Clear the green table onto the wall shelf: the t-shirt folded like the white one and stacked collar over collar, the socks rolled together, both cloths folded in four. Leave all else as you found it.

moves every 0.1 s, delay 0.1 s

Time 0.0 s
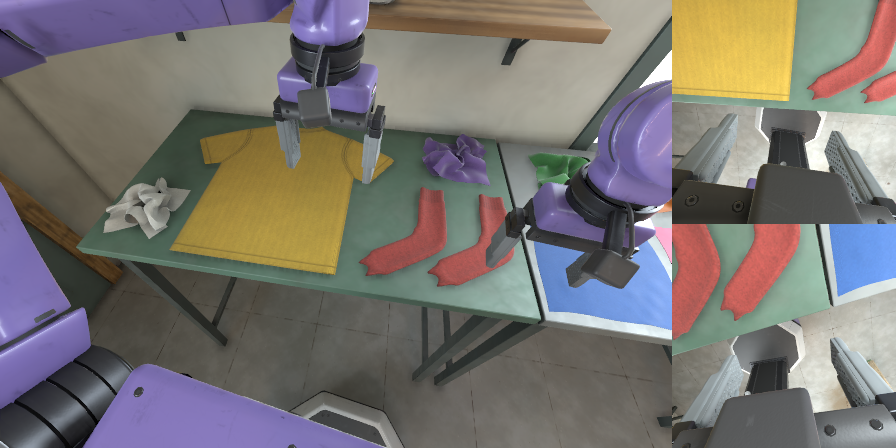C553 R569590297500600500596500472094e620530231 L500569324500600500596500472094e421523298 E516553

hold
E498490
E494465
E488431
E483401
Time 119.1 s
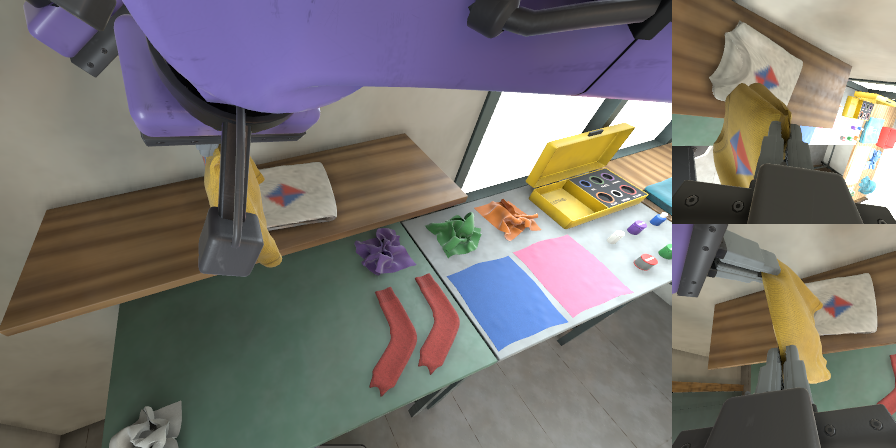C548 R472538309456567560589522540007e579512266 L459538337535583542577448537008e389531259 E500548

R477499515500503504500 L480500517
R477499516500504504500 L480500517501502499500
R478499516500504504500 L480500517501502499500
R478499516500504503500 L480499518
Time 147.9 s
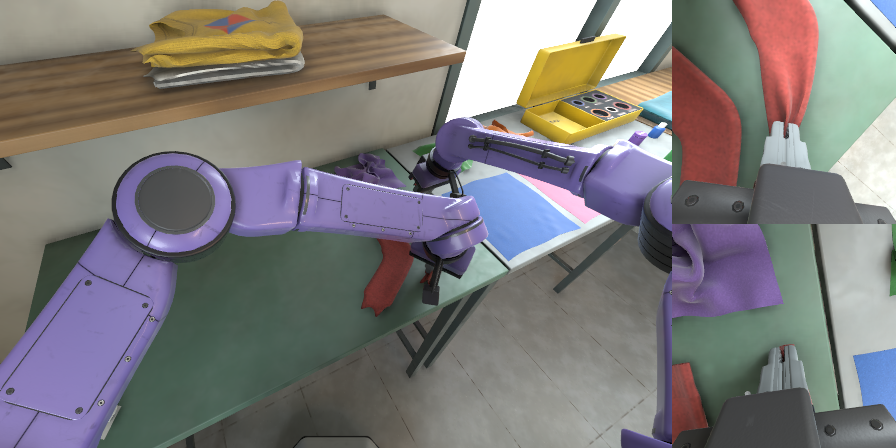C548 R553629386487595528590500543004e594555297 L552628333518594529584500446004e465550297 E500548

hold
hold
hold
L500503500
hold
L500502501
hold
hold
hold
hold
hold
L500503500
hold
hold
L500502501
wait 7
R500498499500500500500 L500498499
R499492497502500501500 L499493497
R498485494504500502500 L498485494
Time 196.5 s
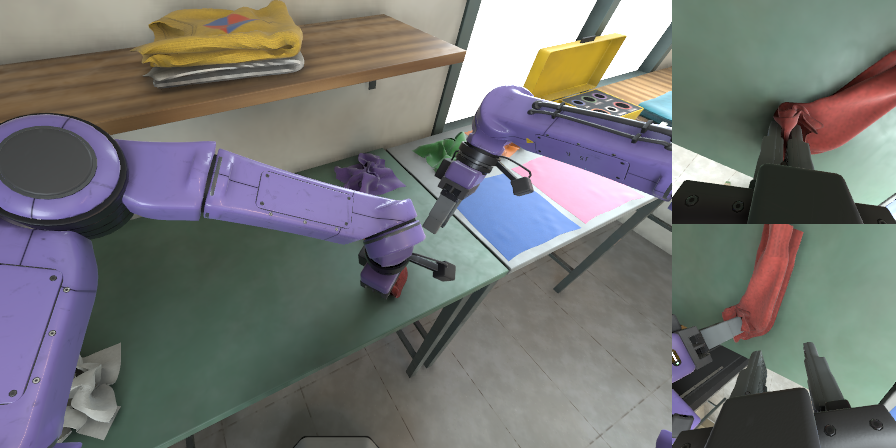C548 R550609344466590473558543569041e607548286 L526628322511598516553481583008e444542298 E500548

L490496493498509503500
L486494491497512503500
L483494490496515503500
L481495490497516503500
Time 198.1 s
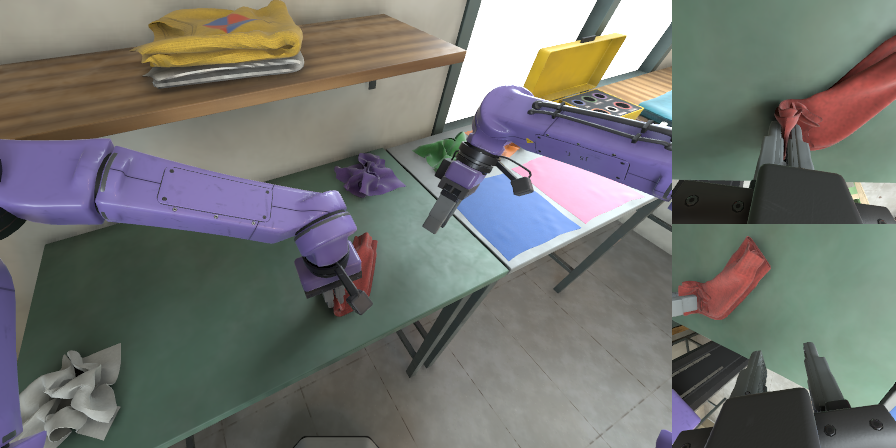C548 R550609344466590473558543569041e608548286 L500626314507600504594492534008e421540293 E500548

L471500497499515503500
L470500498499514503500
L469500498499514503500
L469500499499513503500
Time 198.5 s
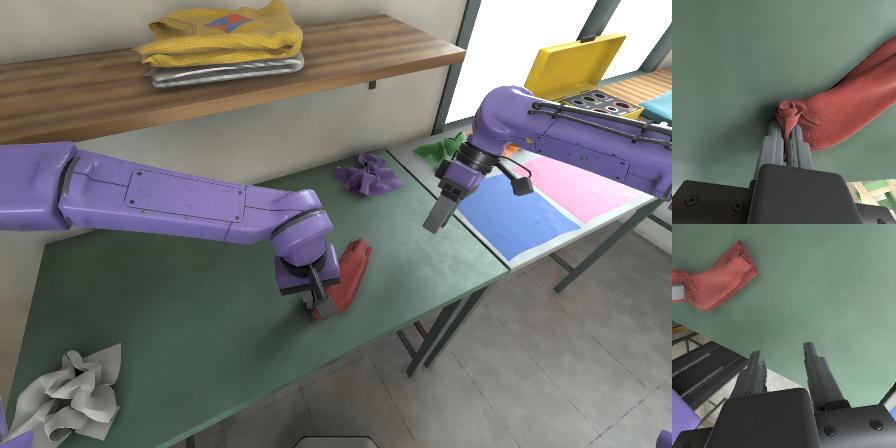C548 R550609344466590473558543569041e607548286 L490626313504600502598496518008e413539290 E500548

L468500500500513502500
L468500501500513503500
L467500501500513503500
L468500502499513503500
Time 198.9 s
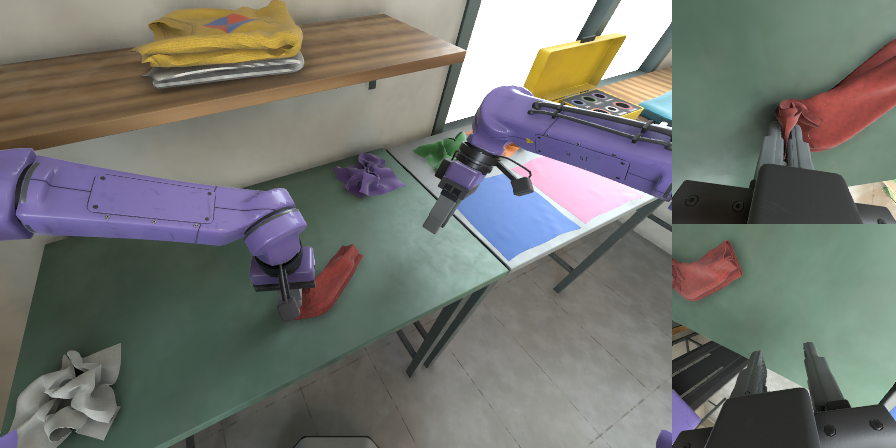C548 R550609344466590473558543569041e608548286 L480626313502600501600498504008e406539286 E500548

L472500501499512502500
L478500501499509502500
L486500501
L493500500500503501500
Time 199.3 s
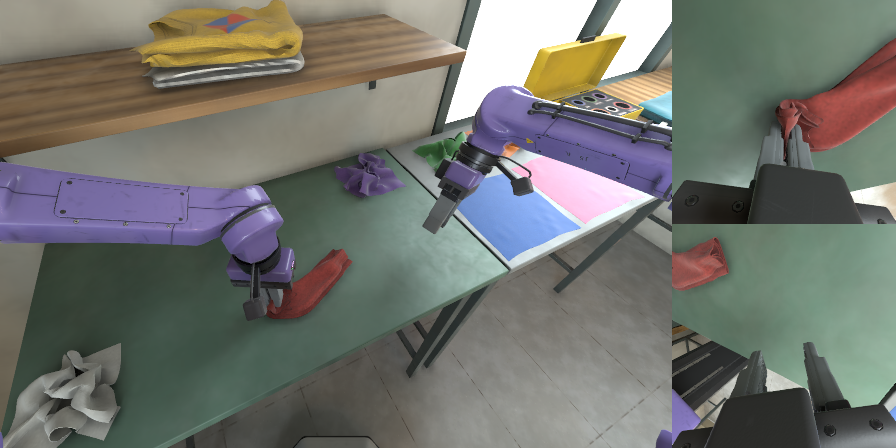C548 R550609344466590473558543569041e608548286 L473626313501600500600499494008e401540282 E500548

L497500500
hold
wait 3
L501497500500498502500
L503494500500496504500
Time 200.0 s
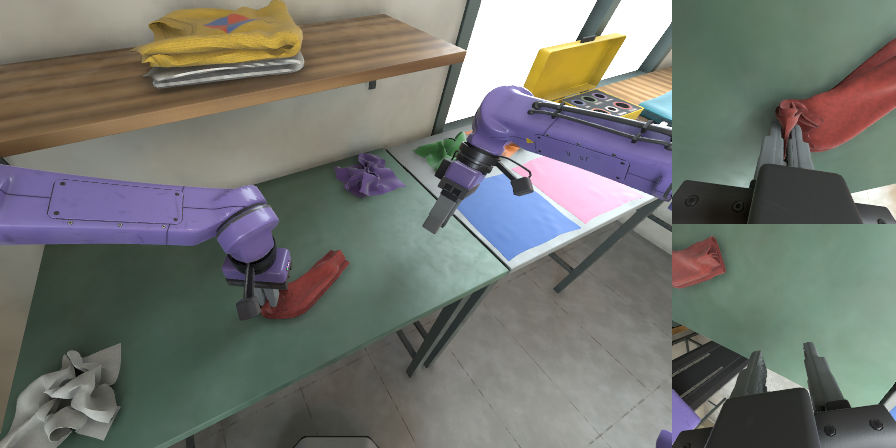C548 R550609344466590473558543569041e607548286 L471626313500600500600500492008e400540282 E500548

L505489500500493507500
L506487500500491510500
L507486500500489511500
L508488500500488511500
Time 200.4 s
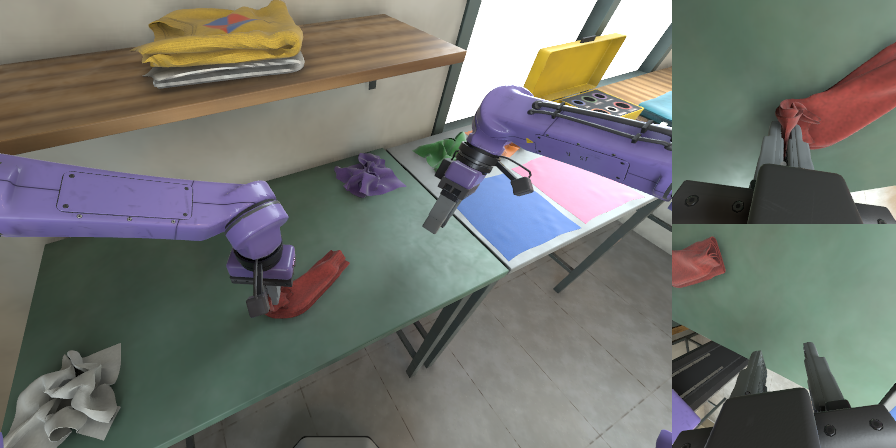C548 R550609344466590473558543569041e608548286 L473623314492600500600508499008e406536283 E500548

L508490501499487511500e531485507
L508491501498486510500
L508492502498485510500
L508493502498485510500
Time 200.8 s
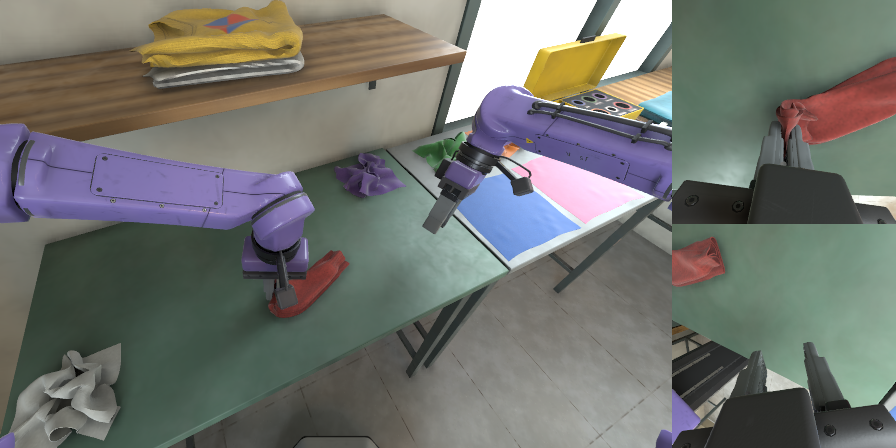C548 R550609344466590473558543569041e607548286 L475620314481598497597519513008e416532286 E500548

L508494502498485510500
L508495502498485509500
L508496502498485509500
L509497502497485509500
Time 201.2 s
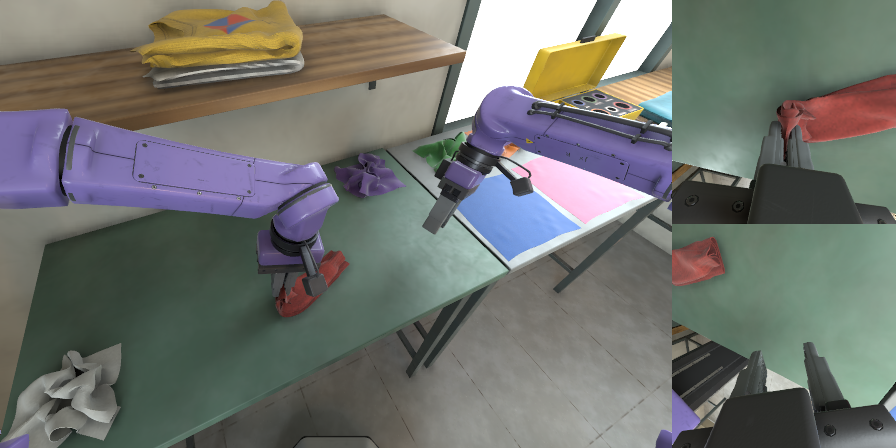C548 R550609344466590473558543569041e607548286 L477618314472596491591529528008e424531288 E500548

L508499503497485510500
L508500504496486510500
L508501504495486510500
L508501505494486510500
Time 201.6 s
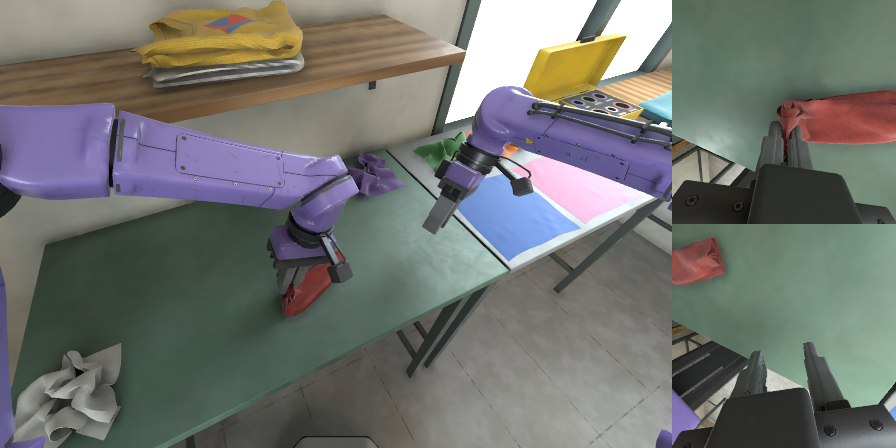C548 R550609344466590473558543569041e607548286 L480617316465592482582540541008e433532291 E500548

L507502506494487510500
L507503506494487510500
L507504507494487510500
L507504506494487510500
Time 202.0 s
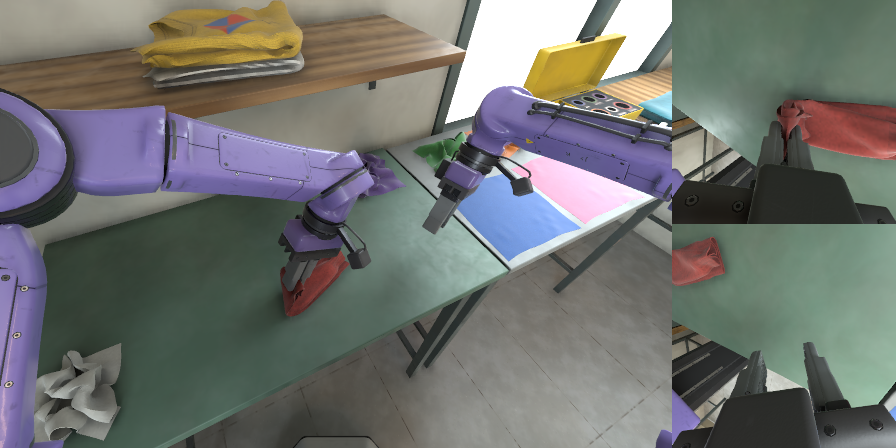C548 R550609344466590473558543569041e607548286 L482618317459586470571551549008e442535294 E500548

L507505507493487510500
L507506507492487510500
L507508507491488510500
L507510507491489509500
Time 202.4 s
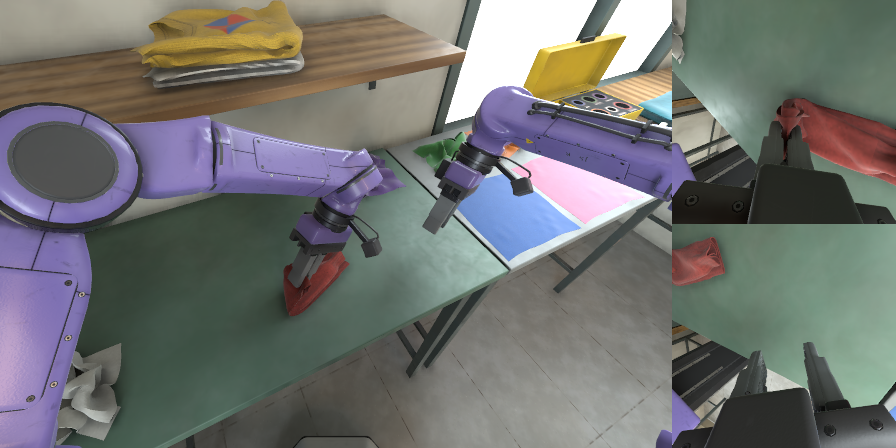C548 R550609344466590473558543569041e607548286 L484619320455578458558562553008e451541296 E500548

L506509506492491508500
L505508505494493507500
hold
L502503501498498502500
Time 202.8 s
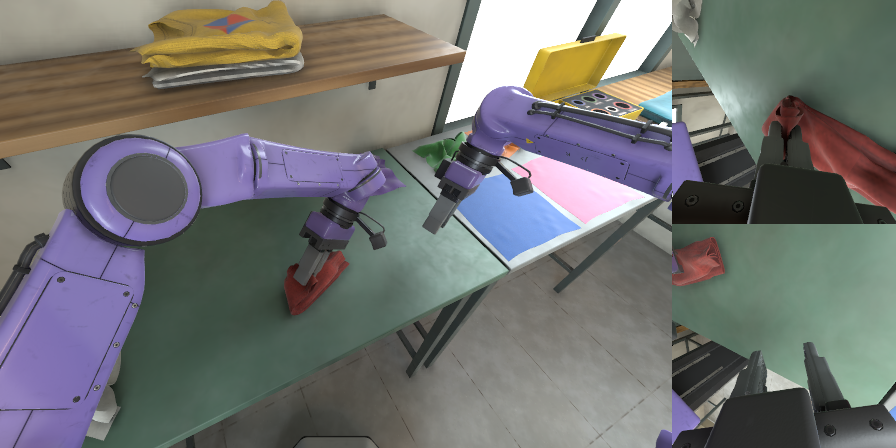C549 R550609344466590473558543569041e607548285 L486622321453570447547571553008e458547298 E500548

hold
hold
hold
hold
hold
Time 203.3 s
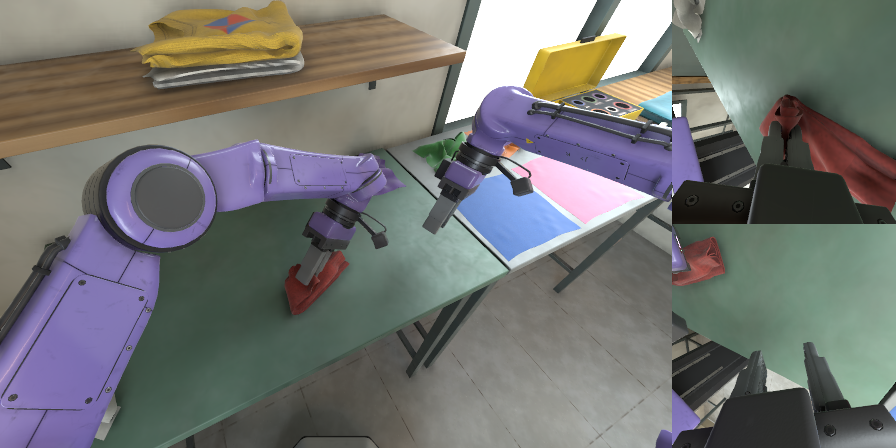C548 R550609344466590473558543569041e607548286 L487623322453569446546572552008e459548298 E500548

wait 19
L500500500
L503501499
L505502499500499500505
L506501499
L506500500500500500512
L505498501
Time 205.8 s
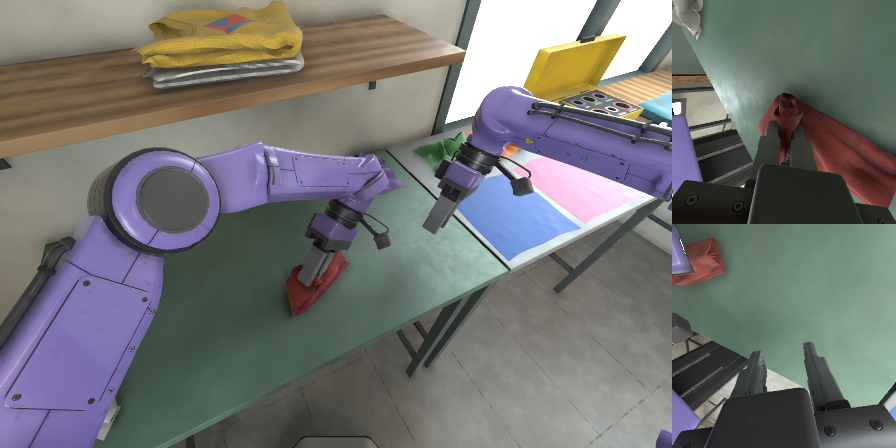C549 R550609344466590473558543569041e607548286 L488623322453569445545572553025e460549298 E500548

L504497503500500500503
L504496504
L504496505
hold
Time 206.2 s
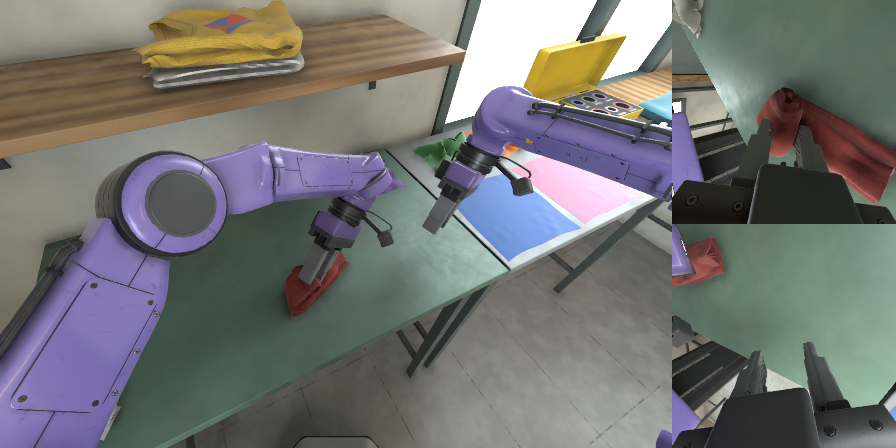C548 R550609344466590473558543569041e607548286 L490622323453569445545572553028e462550298 E500548

hold
hold
hold
L501498500501501499503
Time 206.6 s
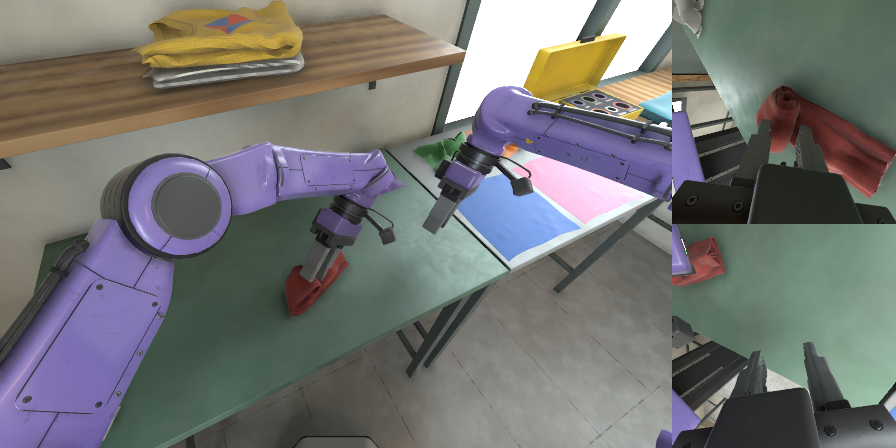C548 R550609344466590473558543569041e607548286 L490622323453569445545572553028e462550298 E500548

L501497500503501498504
L501496501504501497500
L500495501505501496500
L500495501505502495500
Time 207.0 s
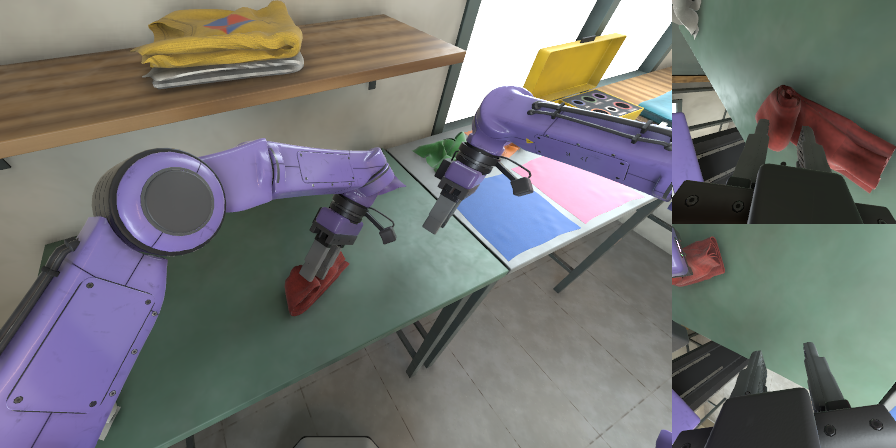C548 R550609344466590473558543569041e607548286 L490621323454572448547570554032e461548298 E500548

L501495501505502495504
L501495501505502496500
L501495500505501496500
L501496500
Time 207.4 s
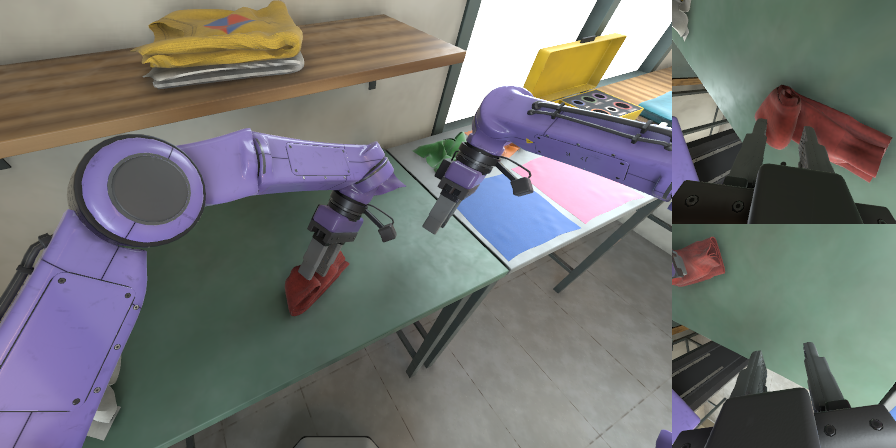C548 R550609344466590473558543569041e607548286 L490619324457577453552564557036e457545297 E500548

hold
hold
hold
hold
L498498499503500497500
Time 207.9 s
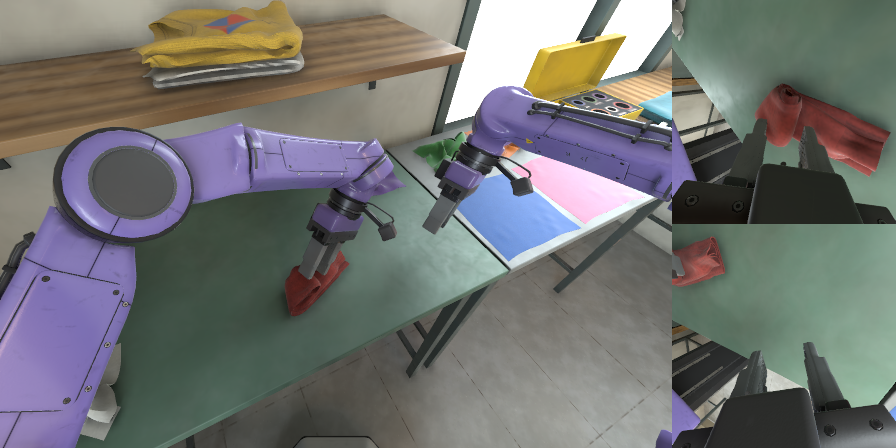C549 R550609344466590473558543569041e607548286 L491619324458579455553562558036e456544297 E500548

L497496499506501494504e482486496
L496494498510501490500
L495493496513500488500
L495492495515500486500
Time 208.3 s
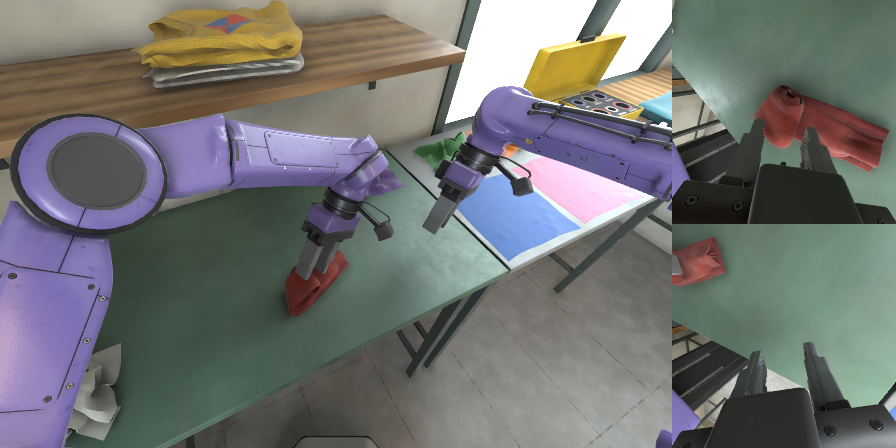C548 R550609344466590473558543569041e607548286 L490617323464585462558552563040e448539296 E500548

L494493495515500485504
L494495495515500485500
L494496495515500485500
L494498494515500485500
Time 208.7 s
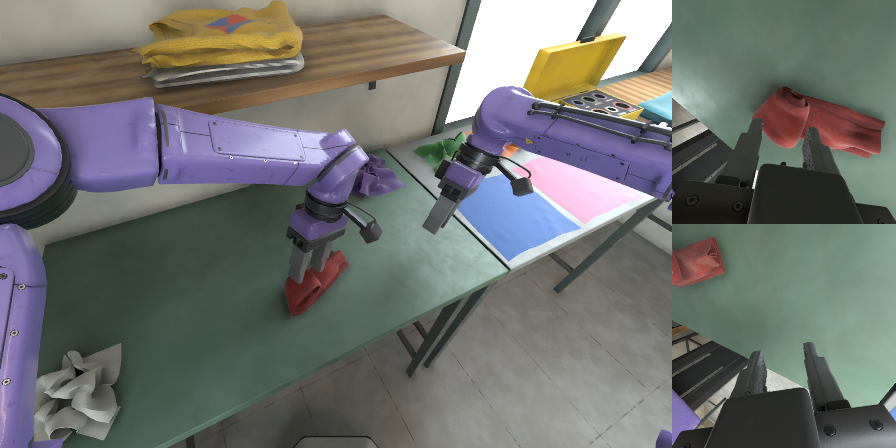C548 R550609344466590473558543569041e608548286 L488616322478595477564532570044e433534292 E500548

L493499494515500485500
L493501493516500485500
L492502493516500486500
L491504492515500486500
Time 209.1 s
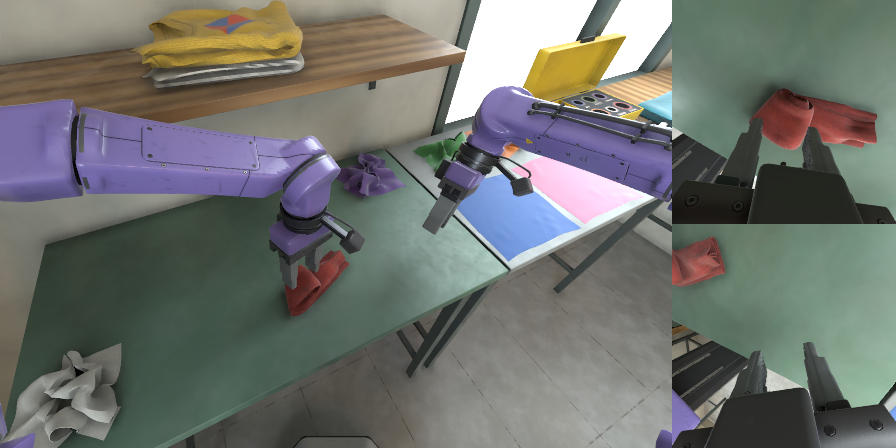C548 R550609344466590473558543569041e608548286 L486616320492599492567512573044e422533289 E500548

L491505492515500486500
L491506492514500487500
L493506493512500488500
L495504495
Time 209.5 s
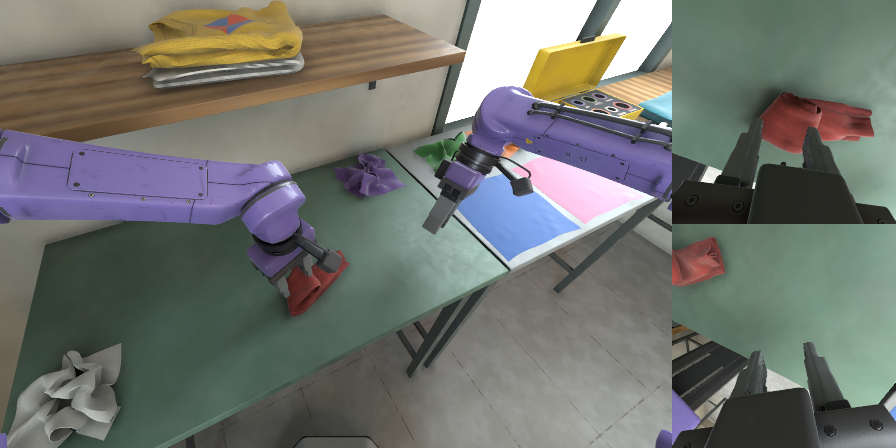C548 R550609344466590473558543569041e608548286 L483618318508599509567488573044e406534282 E500548

L498503497504500495500
L499501499
hold
hold
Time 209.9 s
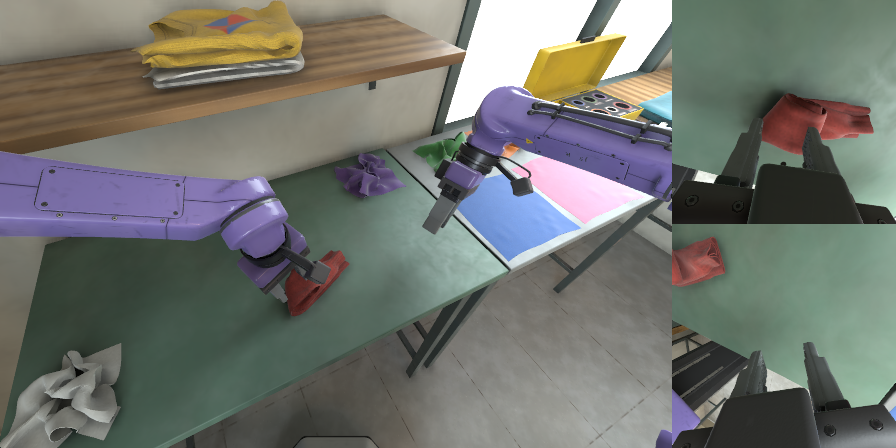C549 R550609344466590473558543569041e607548286 L482618317512598513567482572044e403535280 E500548

hold
L500503500500501500500
L500510500501502499500
L499516499501503499500
L499520499502504498500
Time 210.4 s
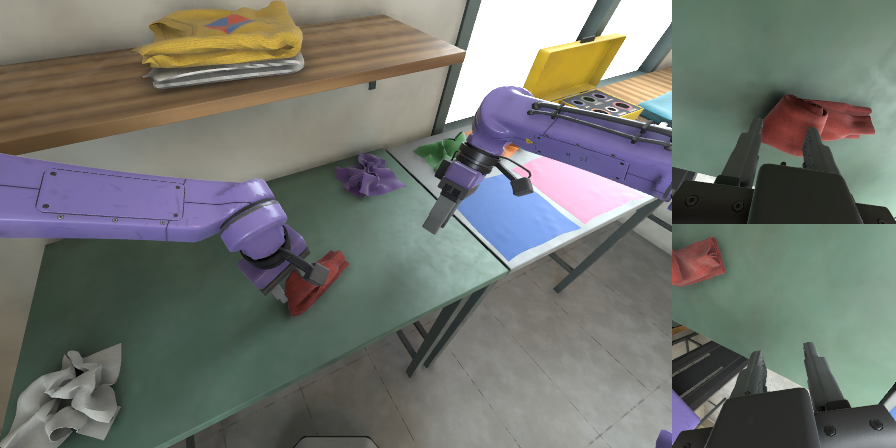C548 R550609344466590473558543569041e607548286 L482621317513598513568482571044e402536280 E500548

L499521498502504498500
L499522498502504498500
L499518499502503498500
L499513499
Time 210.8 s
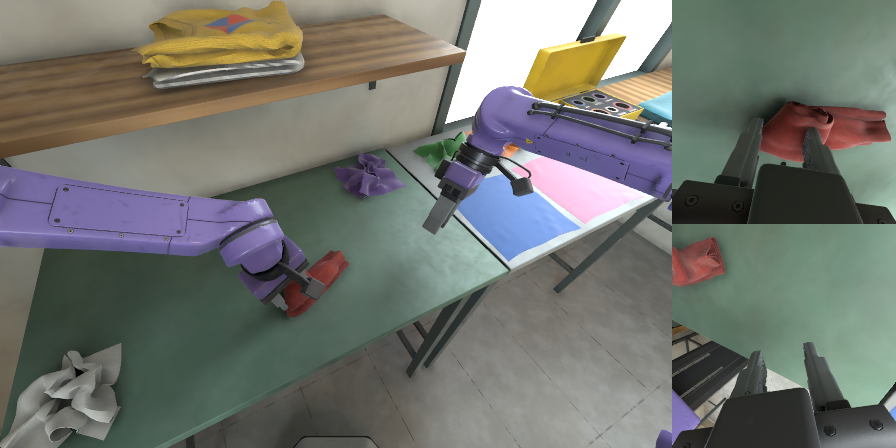C548 R550609344466590473558543569041e608548286 L482626317515598515570479568044e402538282 E500548

L499508499
L499504499
L499502500
hold
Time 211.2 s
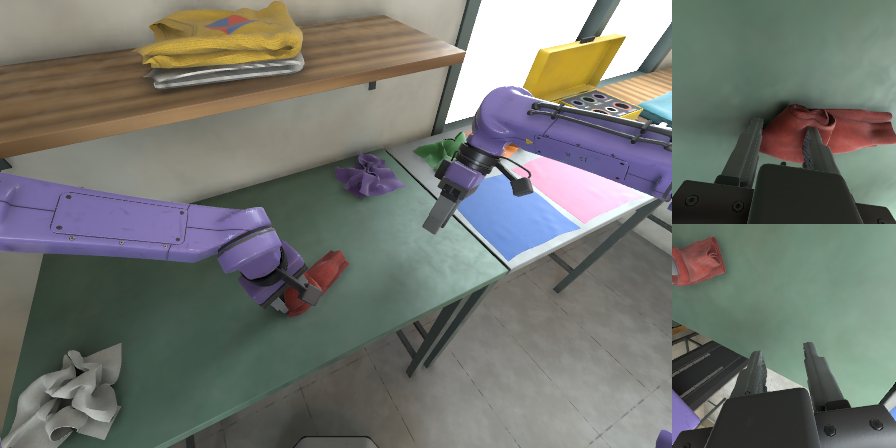C548 R550609344466590473558543569041e607548286 L481628316517597516571477567044e401539282 E500548

hold
L500502500
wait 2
L500502500500500501490
L500501500500500501490
L500501500500500501490
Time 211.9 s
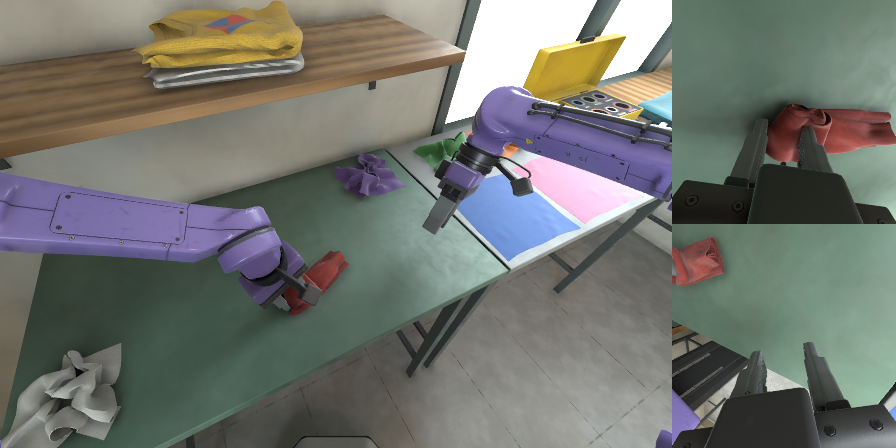C548 R550609344466590473558543569041e607548286 L482628316516597516571477567035e401539282 E500548

hold
hold
L499502500
L499502499499500500490
L499502499499500500490
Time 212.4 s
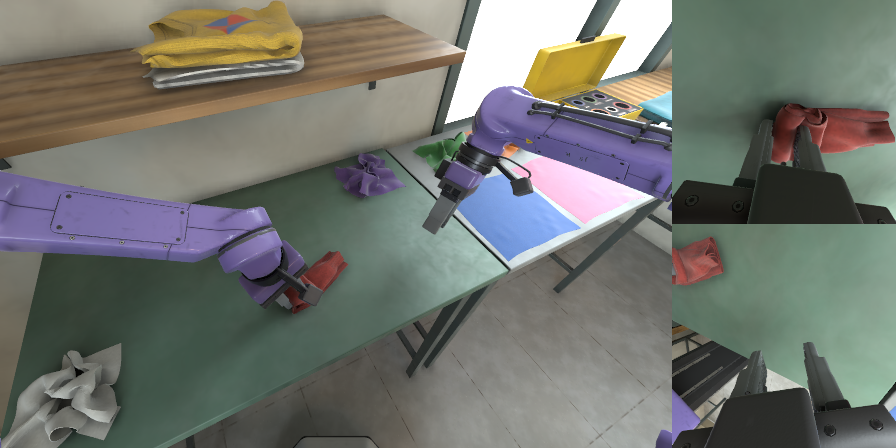C548 R550609344466590473558543569041e607548286 L482628317516597516571477567016e401539282 E500548

L499502499499500500492
L499502500499500501492
L499502500499500501495
L499502500500500501495
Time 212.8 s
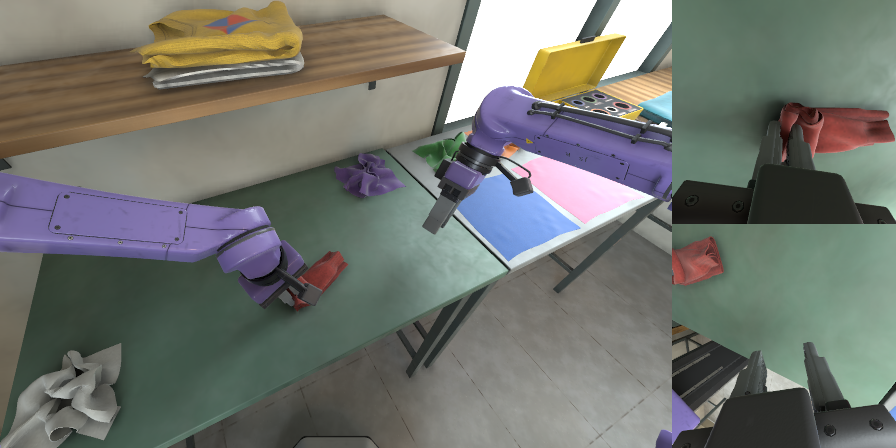C548 R550609344466590473558543569041e607548286 L482628317517597516571477567008e401539282 E500548

hold
hold
hold
hold
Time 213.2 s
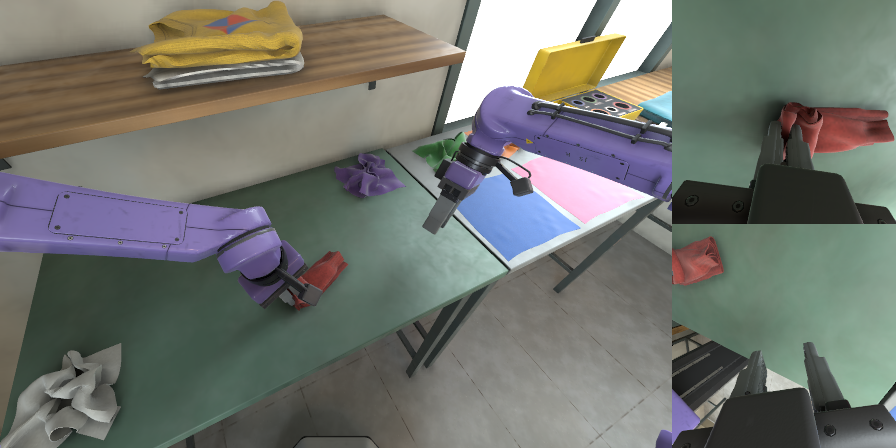C548 R550609344466590473558543569041e607548286 L482627317516597516571477567008e401539282 E500548

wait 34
L499499500498500502500
L499496500496499503500
L500492502494499506500
L502488502492499507500
L503486503491499509500
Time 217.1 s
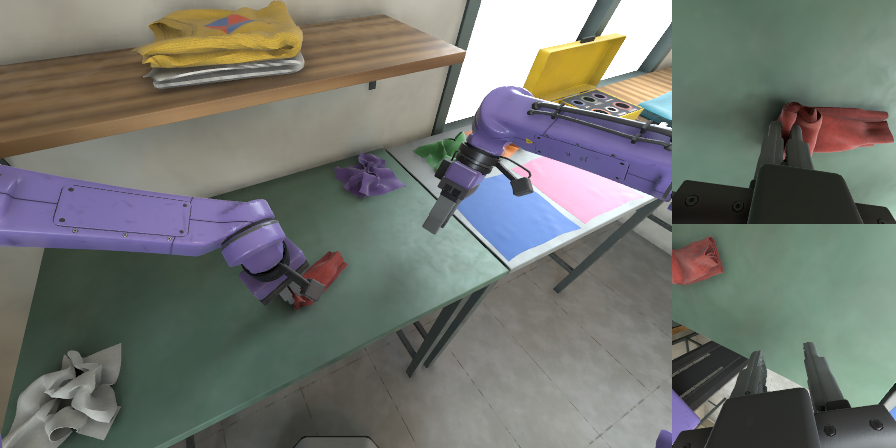C548 R550609344466590473558543569041e608548286 L482626317512599511571484568008e404537283 E500548

L504484503491499509500
L505485505491498509500
L506485506490498509500
L507485508490498509500
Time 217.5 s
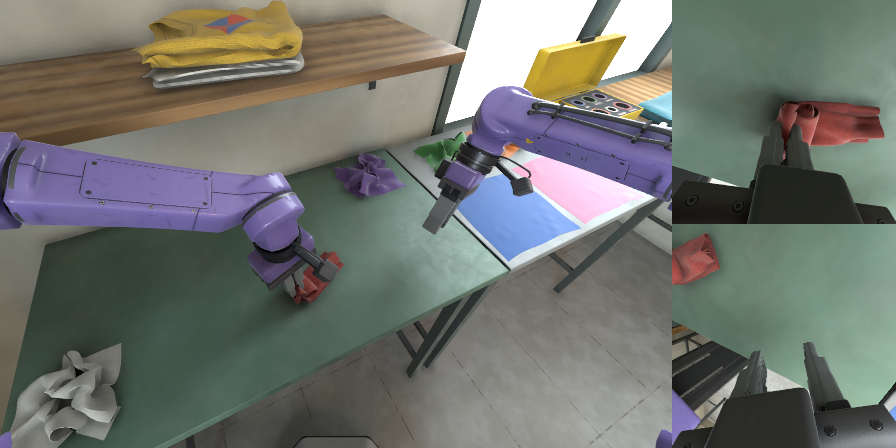C548 R550609344466590473558543569041e607548286 L483621318503600503571496570008e409535285 E500548

L508486508490498510500
L509488509491498510500
L510490510491498510500
L511493511491498509500
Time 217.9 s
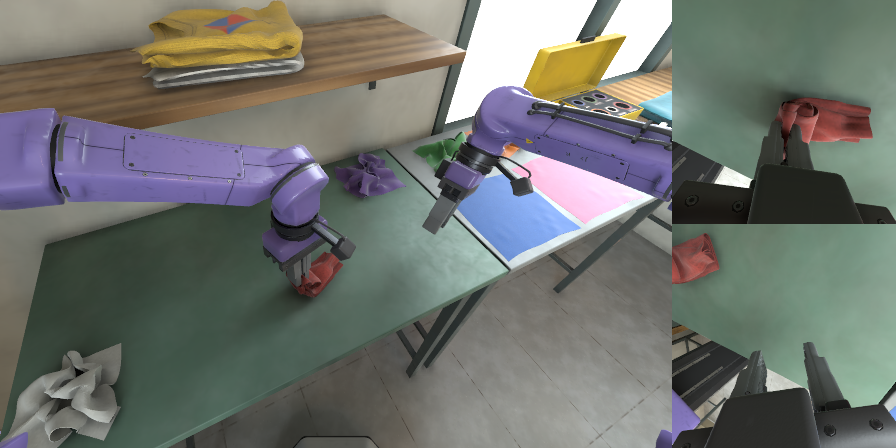C548 R550609344466590473558543569041e607548286 L485617321492599491569512571008e420533289 E500548

L511497511490498509500
L511499512490498509500
L511500512490498509500
L511501513491498509500
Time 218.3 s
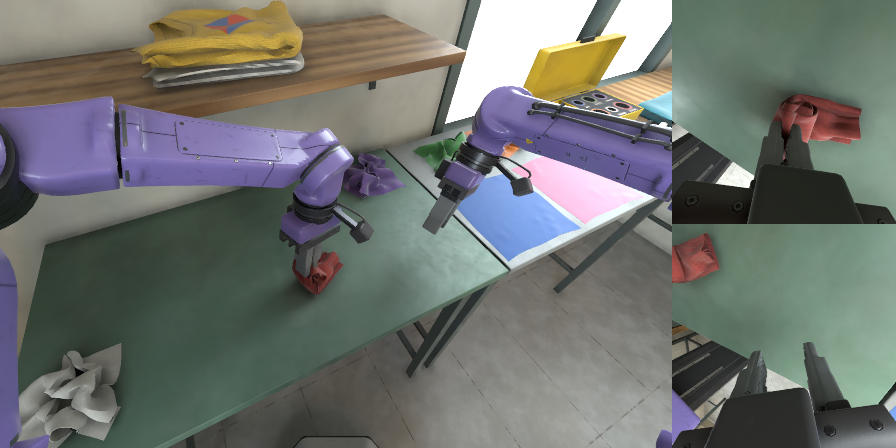C549 R550609344466590473558543569041e608548286 L488616324484597482566525571008e429534292 E500548

L511502513491498509500
L511502512491498509500
L511503512491498508500
L511504511492499507500
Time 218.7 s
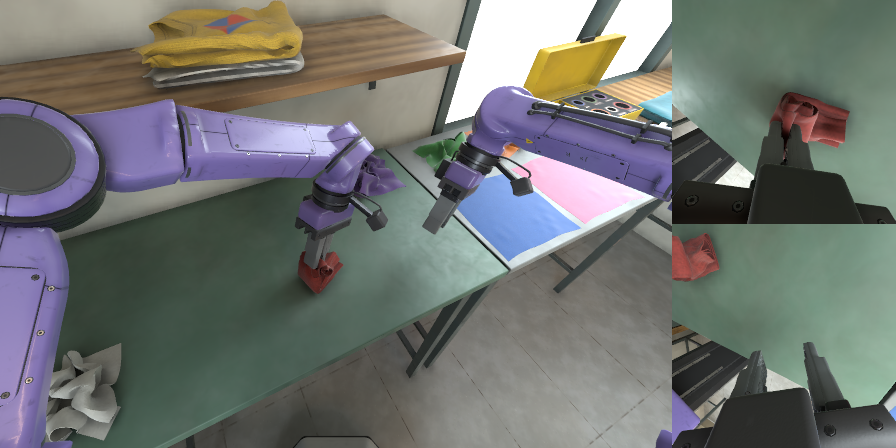C549 R550609344466590473558543569041e607548286 L492617329474592470561539569008e444539296 E500548

L510507511493499506500
L509509510493499506500
L508511509494499506500
L507511508494499506500
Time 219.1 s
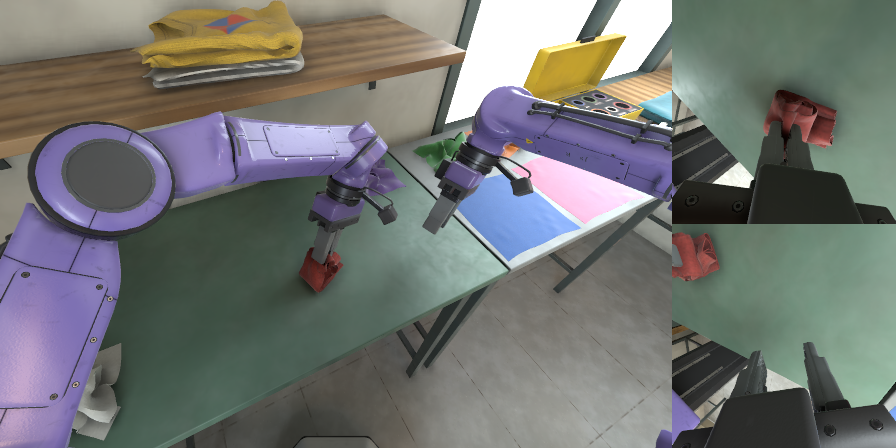C548 R550609344466590473558543569041e607548286 L495619332469587463557549566008e454545298 E500548

L506510506
L504506504497500503500
hold
hold
